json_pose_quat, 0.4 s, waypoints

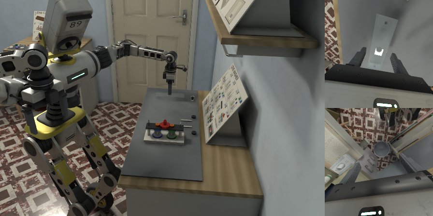R 278 -292 1080, 0 0 -100, 0 100 0, 110. L 256 578 821, 0 0 -100, 44 -90 0, 70. Base. Camera 922 -746 1539, -41 76 -50, 87 49 2
{"right": {"position": [0.278, -0.292, 1.080], "rotation": [0.000, 0.001, 1.000, 0.000], "gripper": 0.110}, "left": {"position": [0.256, 0.578, 0.821], "rotation": [0.001, 0.974, 0.225, -0.001], "gripper": 0.070}, "base": [0.000, 0.000, 0.000]}

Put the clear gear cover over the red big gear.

{"left": {"position": [0.258, 0.578, 0.792], "rotation": [0.000, 0.974, 0.225, -0.001]}, "base": [0.000, 0.000, -0.001]}
